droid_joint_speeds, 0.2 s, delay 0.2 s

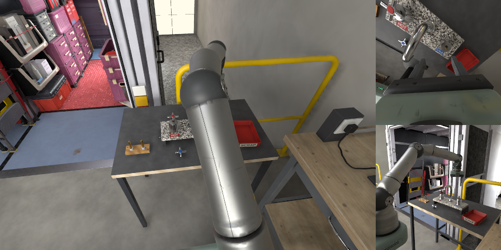R joints -17 45 -42 69 29 77 118, 660 -63 246, 0 0 -100, 63 -78 0, 66. Torso joints 540. Base. Head -8 44. Camera 14 138 735, 71 -10 -70, -15 -99 0

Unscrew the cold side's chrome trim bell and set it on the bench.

[-0.10, 0.38, -0.19, 0.17, 0.39, -0.33, 1.47, 0.40, 0.000, 0.000, 0.000, 0.00, 0.00, 0.00]
